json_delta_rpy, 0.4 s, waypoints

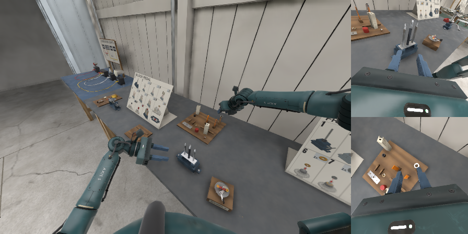R 658 -383 143, 61 -2 -79, -6 -100 -1, 38. L 439 -15 95, -8 -94 -34, -99 10 -2, 40. Base. Camera 115 -13 548, 79 -11 -60, -14 -99 0

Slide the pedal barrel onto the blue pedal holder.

{"right": {"position": {"x": 20.0, "y": -23.3, "z": -21.1}, "rotation": {"roll": -1.4, "pitch": -0.1, "yaw": 1.4}}, "left": {"position": {"x": 0.1, "y": 0.2, "z": 0.0}}, "base": {"forward": 0.3, "left": 0.3, "turn_left": 0.0}}
